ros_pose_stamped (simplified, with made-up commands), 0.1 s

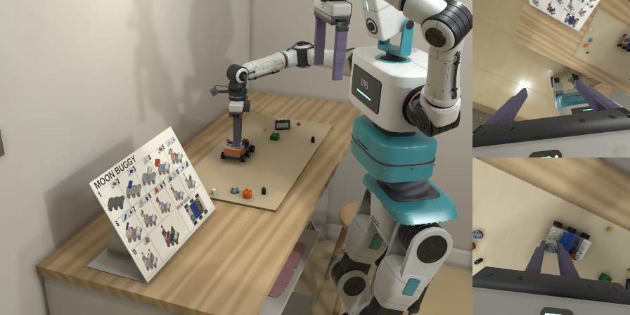R 444 -415 90, 0 0 -100, -31 -95 0, 30. L 330 174 530, 0 0 -100, 0 -100 0, 128. Base. Camera 818 1492 923, -17 -89 -42, -98 19 0
right_pose: {position: {x: 0.4439, y: -0.4146, z: 0.0896}, orientation: {x: 0.988, y: -0.156, z: -0.001, w: 0.002}}
right_gripper: {position: 0.0304}
left_pose: {position: {x: 0.3297, y: 0.1737, z: 0.5299}, orientation: {x: 1.000, y: 0.000, z: 0.000, w: 0.000}}
left_gripper: {position: 0.1280}
base: {forward: 0.0000, left: 0.0000, turn_left: 0.000}

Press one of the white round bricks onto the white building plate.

right_pose: {position: {x: 0.4439, y: -0.4146, z: 0.0826}, orientation: {x: 0.988, y: -0.157, z: -0.001, w: 0.002}}
right_gripper: {position: 0.0246}
